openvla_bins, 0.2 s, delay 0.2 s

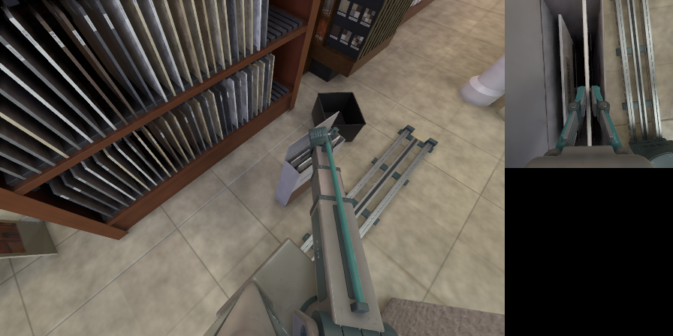R 352 -88 1022, 35 19 92, 61 69 -38, 10. Base. Camera 1420, 0 -48 -88

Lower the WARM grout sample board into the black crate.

128 110 96 128 128 128 0 128 128 128
